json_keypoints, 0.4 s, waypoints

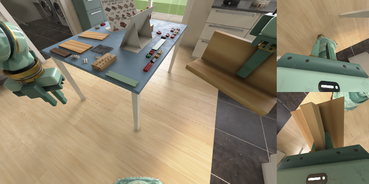R 406 -281 310, 0 -1 -100, -56 83 -1, 15. L 400 279 181, 1 0 -100, 26 -97 0, 22. Base. Head 0 50. Camera 190 0 481, 64 0 -77, 0 -100 0
{"right": {"points": [405.9, -279.7, 430.3, 415.3, -295.2, 310.4, 396.1, -266.4, 310.2]}, "left": {"points": [398.6, 279.6, 301.0, 404.9, 259.1, 181.1, 394.2, 299.8, 181.0]}, "base": [0.0, 0.0, 0.000], "head": [-0.001, 0.874]}

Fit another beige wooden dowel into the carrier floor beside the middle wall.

{"right": {"points": [404.8, -280.5, 430.6, 410.4, -289.8, 310.6, 399.3, -273.1, 310.5]}, "left": {"points": [397.5, 279.9, 301.3, 403.9, 259.4, 181.4, 393.2, 300.1, 181.3]}, "base": [9.0, 108.7, -0.178]}
